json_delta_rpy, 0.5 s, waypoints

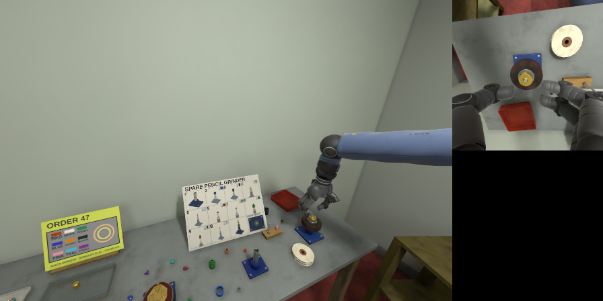R 849 -205 160, 13 1 -99, -50 86 -6, 44, tips 0 -34 158, 15 33 160, -15 33 160. Base. Camera 146 22 701, 89 28 -35, 30 -95 -1

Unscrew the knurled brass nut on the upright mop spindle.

{"arm": {"position": {"x": 4.0, "y": -4.3, "z": -54.3}, "rotation": {"roll": -0.8, "pitch": 7.4, "yaw": -14.3}, "thumb": {"thumb_x": 0.0, "thumb_y": -0.1, "thumb_z": 0.0}, "index": {"index_x": 0.0, "index_y": 0.6, "index_z": -0.2}, "middle": {"middle_x": 0.0, "middle_y": 0.6, "middle_z": -0.2}}, "base": {"forward": 0.3, "left": -0.1, "turn_left": 0.0}}
